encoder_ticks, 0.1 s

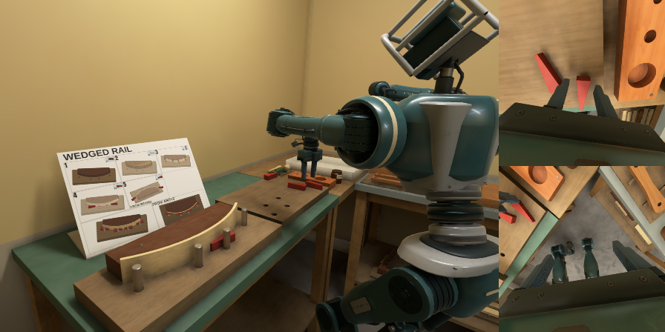R joints 107 42 -88 113 -73 97 -108, 391 -143 251, 0 0 -100, 0 -100 0, 110. L joints 89 17 -99 75 92 -81 72, 524 62 81, -1 1 -100, 24 -97 -1, 46. Torso joints 330. Base. Camera -487 716 437, 91 -33 -26, -34 -94 2
3267,2525,1041,3335,1217,3149,824,110,3063,2242,917,2904,3093,1126,2865,46,330,0,0,2048

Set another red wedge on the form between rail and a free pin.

3267,2524,1041,3335,1217,3149,824,110,3050,2241,913,2901,3081,1142,2871,46,330,0,0,2048
